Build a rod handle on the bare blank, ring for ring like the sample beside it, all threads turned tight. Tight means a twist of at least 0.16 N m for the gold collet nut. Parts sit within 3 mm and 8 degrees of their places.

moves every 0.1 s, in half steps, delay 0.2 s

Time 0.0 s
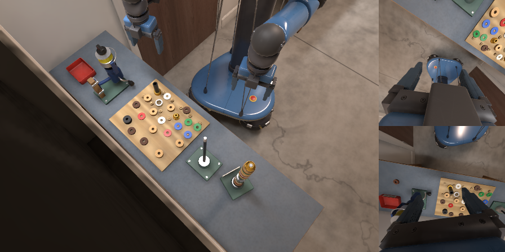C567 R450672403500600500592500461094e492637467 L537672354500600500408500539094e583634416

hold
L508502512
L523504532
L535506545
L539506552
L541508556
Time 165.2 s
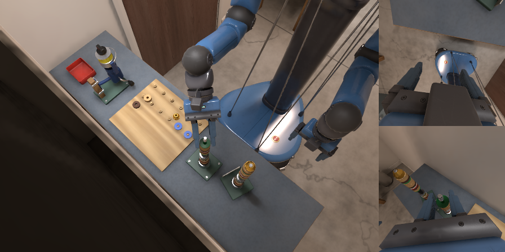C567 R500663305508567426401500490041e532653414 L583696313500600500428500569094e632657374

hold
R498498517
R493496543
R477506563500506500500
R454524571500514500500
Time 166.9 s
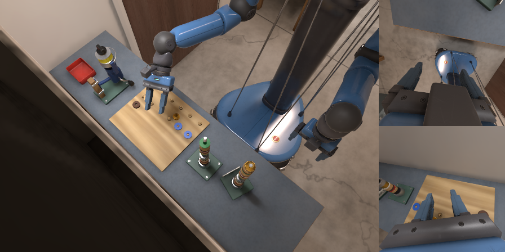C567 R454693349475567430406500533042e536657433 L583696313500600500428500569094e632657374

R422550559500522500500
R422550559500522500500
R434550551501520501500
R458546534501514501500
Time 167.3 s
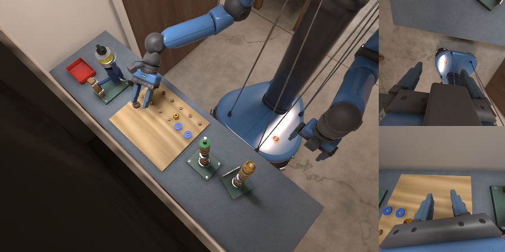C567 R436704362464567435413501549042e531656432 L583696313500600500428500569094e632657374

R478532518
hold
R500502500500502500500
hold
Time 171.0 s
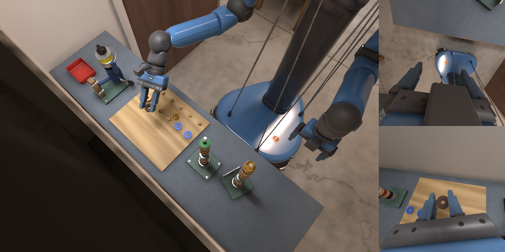C567 R451689348474567431406500535030e534657431 L583696313500600500428500569094e632657374

R564438442499480499500
R564436442500478500500
R565436443500478500500
R564438445499480499500
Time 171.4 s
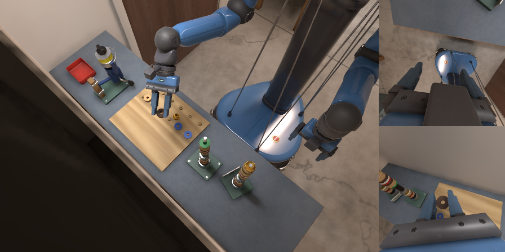C567 R466675335485567427402500520030e534656429 L583696313500600500428500569094e632657374

R564438445499480499500
R564436445499480499500
R565436443500480500500
R567442442500480500500
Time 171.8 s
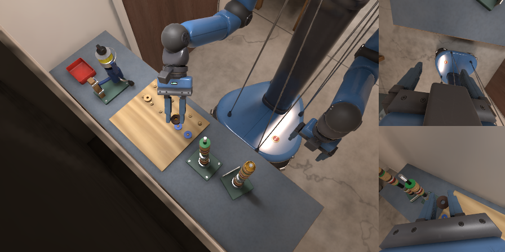C567 R480662323496567426400500505030e531655422 L583696313500600500428500569094e632657374

R568450440499482499500
R561470448499488499500
R548494460500494500500
R530504473
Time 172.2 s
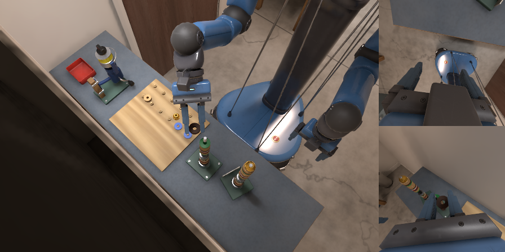C567 R495650310507567426400500491030e528652412 L583696313500600500428500569094e632657374

R512504490
hold
hold
hold
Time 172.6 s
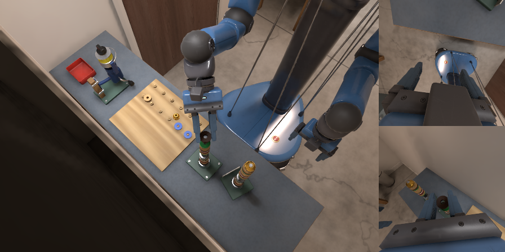C567 R500650305508567426401500490030e529651409 L583696313500600500428500569094e632657374

hold
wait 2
R500502500
R500506500
R500514500
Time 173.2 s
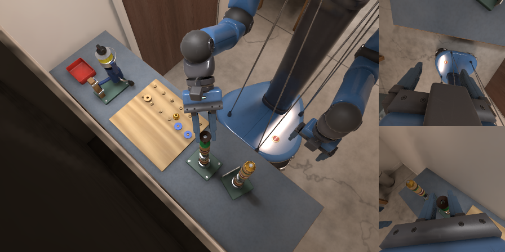C567 R500650305508567426401500490030e529651409 L583696313500600500428500569094e632657374

R500522500
R500534500
R500542500
R500538500
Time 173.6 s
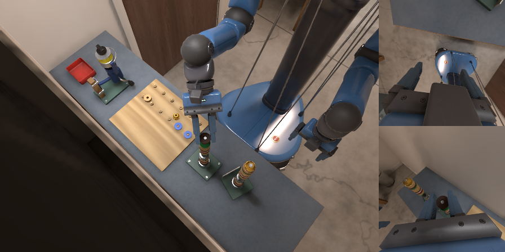C567 R500654305508567426401500490030e530651410 L583696313500600500428500569094e632657374

R500530503
R500514500
R500504500
hold
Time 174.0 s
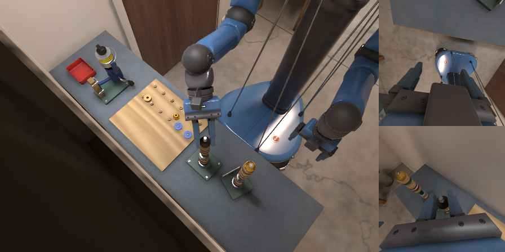C567 R500662305508567426401500490030e532653413 L583696313500600500428500569094e632657374

hold
hold
R500500500500500500513
hold
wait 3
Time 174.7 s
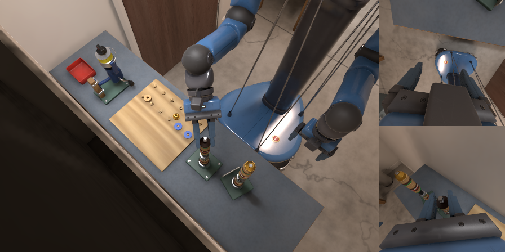C567 R500662305508567426401500490029e532653413 L583696313500600500428500569094e632657374

hold
R498498514
R495496541
R482506565
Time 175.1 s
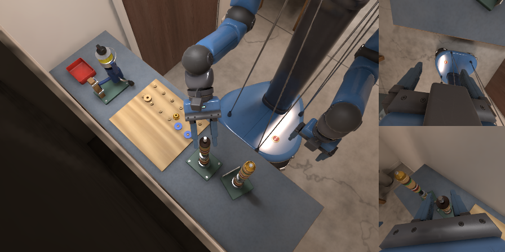C567 R500662305508567426401500490042e532653413 L583696313500600500428500569094e632657374

R462522577503500500500
R448538577506500500500
R441550571507500501500
R438554565507500501500
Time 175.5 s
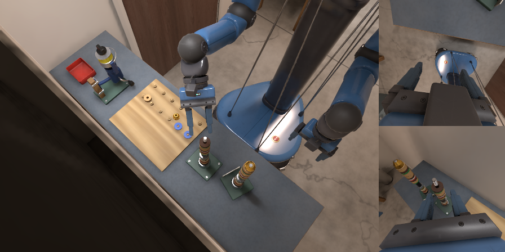C567 R496664317508567426401500490042e534655421 L583696313500600500428500569094e632657374

R436552564507500501500
R438552565507500501500
R436554567507500501500
R436554567507500501500
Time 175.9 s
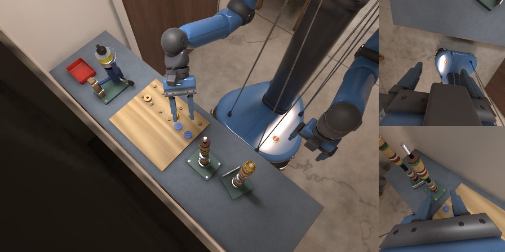C567 R482675333507571430401500490042e533656427 L583696313500600500428500569094e632657374

R436552567507500501500
R436552567507502501500
R438552565507502501500
R438552565507500501500
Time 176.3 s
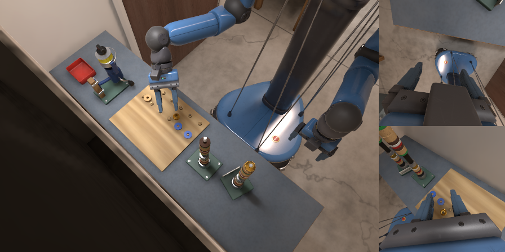C567 R468687347507574433401500489042e530656429 L583696314500600500428500569094e632657374

R436552567507500501500
R436552567506500503500
R438552565506500503500
R447548555507500501500
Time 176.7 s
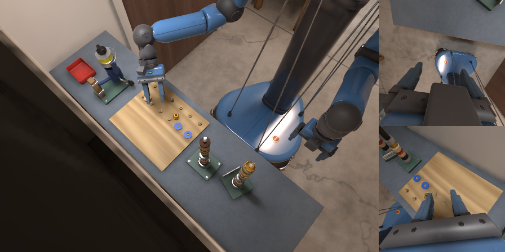C567 R454699362507577437401501490042e524654430 L583696313500600500428500569094e632657374

R465544536
R484532518
R496514507501502501500
hold
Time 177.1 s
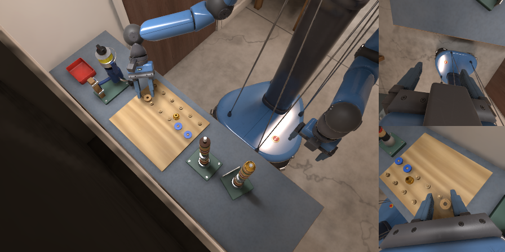C567 R443710374507579439401500489042e515652430 L583696314500600500428500569094e632657374

hold
hold
hold
hold
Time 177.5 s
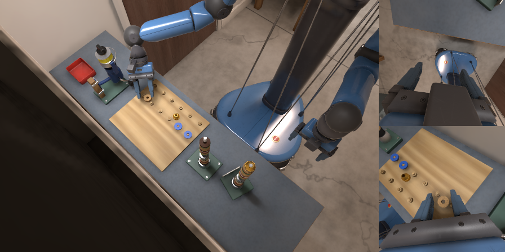C567 R442712375506580440400500490042e515652430 L583696313500600500428500569094e632657374

R500500500
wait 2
R500514497
R500528497
R501530499
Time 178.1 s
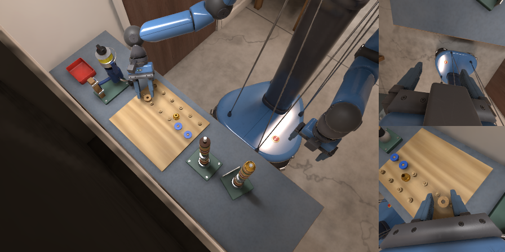C567 R442712374506580440400500490042e515652430 L583696313500600500428500569094e632657374

R501526499
hold
R501504501
hold
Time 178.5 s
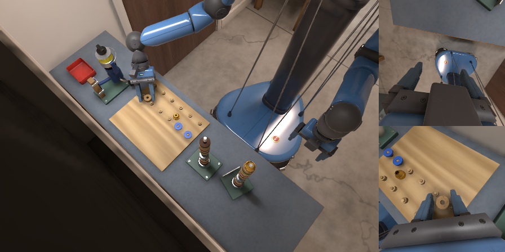C567 R442719374506580440401500490042e513651430 L583696313500600500428500569094e632657374

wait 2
R500498500500500500484
hold
R500500500
hold
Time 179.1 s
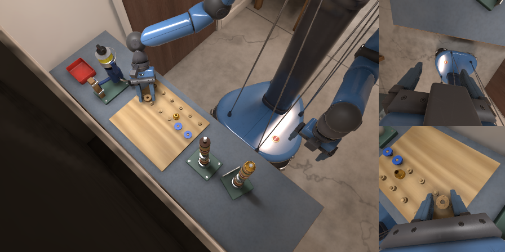C567 R442719374506580440400500490042e513651430 L583696313500600500428500569094e632657374

hold
hold
R500494500500500500495
R500482500
R504468496
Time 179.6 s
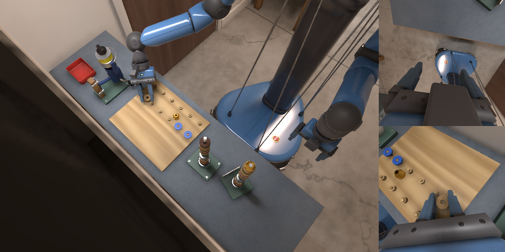C567 R442719374506580440400500490030e513651430 L583696313500600500428500569094e632657374

R512454487
R524444471
R539438452
R550436440
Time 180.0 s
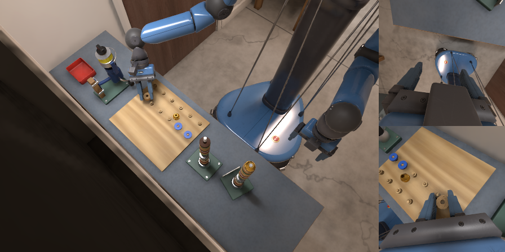C567 R443712373506580440400500490030e516652430 L583696313500600500428500569094e632657374

R552438437
R552438437
R554438438
R551436438
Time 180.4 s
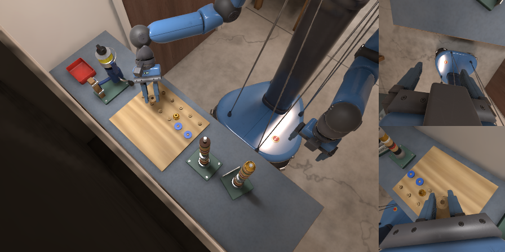C567 R453698361505580440400499490030e523654429 L583696313500600500428500569094e632657374

R551436438
R552436437
R552438437
R551438438
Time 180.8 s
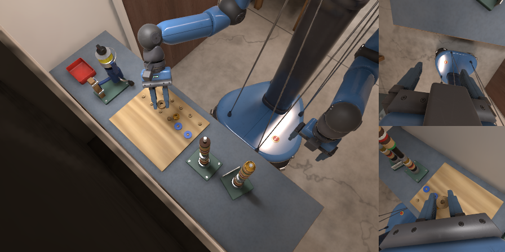C567 R465684347505580440400500490030e526655426 L583696313500600500428500569094e632657374

R551436438
R552436437
R551438438
R552438437
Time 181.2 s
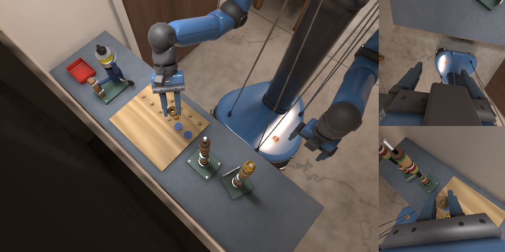C567 R476670333506580440400500490030e526653420 L583696313500600500428500569094e632657374

R552436437
R552442437
R555452434
R551470438
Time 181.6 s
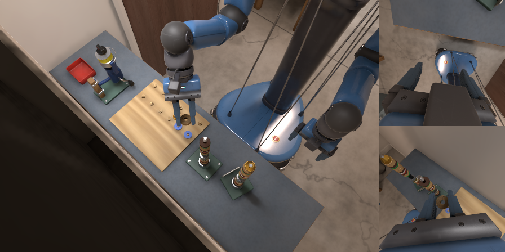C567 R488656319506580440400500490030e525650410 L583696313500600500428500569094e632657374

R540494453
R526506472
R511502488
hold
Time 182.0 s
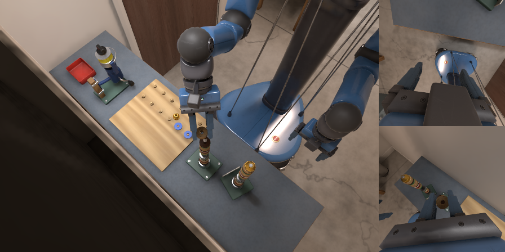C567 R499650306506580440400500490030e526647401 L583696313500600500428500569094e632657374

R499500501
hold
hold
hold
